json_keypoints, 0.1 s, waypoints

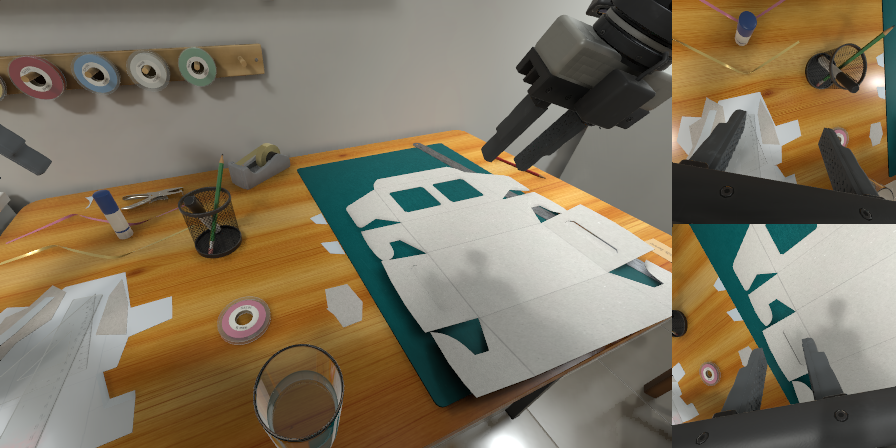R 427 -215 969, 32 27 -91, 1 -96 -28, 36. L 425 354 959, 29 -29 -91, -8 -96 28, 72. Base. Head -2 39. Camera 126 -3 1113, 78 -3 -63, -4 -100 0
{"right": {"points": [388.2, -247.3, 1077.5, 426.7, -187.9, 976.6, 427.3, -241.7, 960.7]}, "left": {"points": [390.0, 389.7, 1068.1, 421.7, 310.4, 972.0, 428.9, 398.3, 945.9]}, "base": [0.0, 0.0, 0.000], "head": [-0.035, 0.679]}

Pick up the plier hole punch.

{"right": {"points": [388.2, -247.9, 1077.8, 426.0, -188.2, 976.8, 427.3, -242.0, 961.1]}, "left": {"points": [390.1, 390.4, 1067.9, 421.2, 310.2, 972.4, 429.6, 397.9, 945.8]}, "base": [2.7, 0.0, -0.035]}
